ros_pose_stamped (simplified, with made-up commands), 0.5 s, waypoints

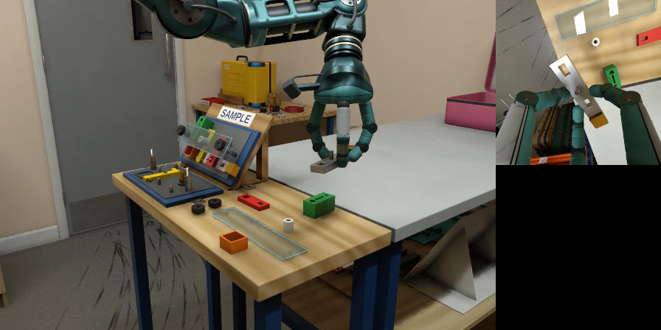R 531 -223 994, 3 -2 -100, 69 72 1, 30, tips 0 -22 151, 24 14 152, -18 10 151. Base. Camera 22 -719 1192, 52 80 -29, 84 -55 -1
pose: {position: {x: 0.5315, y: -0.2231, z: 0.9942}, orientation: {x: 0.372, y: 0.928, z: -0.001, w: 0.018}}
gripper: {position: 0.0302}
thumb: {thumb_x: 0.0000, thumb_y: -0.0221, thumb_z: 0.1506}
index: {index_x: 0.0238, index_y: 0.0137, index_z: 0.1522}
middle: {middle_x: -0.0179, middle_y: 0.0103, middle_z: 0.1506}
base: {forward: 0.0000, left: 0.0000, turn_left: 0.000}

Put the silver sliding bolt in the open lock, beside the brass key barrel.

pose: {position: {x: 0.5032, y: -0.1662, z: 1.0044}, orientation: {x: 0.433, y: 0.861, z: 0.029, w: 0.263}}
gripper: {position: 0.0156}
thumb: {thumb_x: 0.0000, thumb_y: -0.0190, thumb_z: 0.1495}
index: {index_x: 0.0123, index_y: 0.0070, index_z: 0.1480}
middle: {middle_x: -0.0128, middle_y: 0.0075, middle_z: 0.1483}
